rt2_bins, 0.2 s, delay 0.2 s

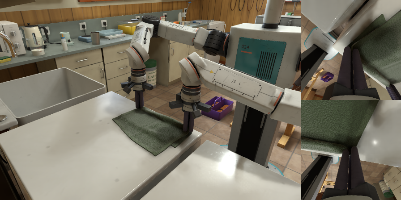R 538 -345 24, 0 0 -100, 87 -50 0, 9. L 537 -74 23, 0 0 -100, 87 -50 0, 9. Camera 1100 282 488, -63 -63 -46, -70 72 -2

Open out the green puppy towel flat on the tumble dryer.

0 128 128 128 128 128 128 245 129 127 128 128 128 128 245
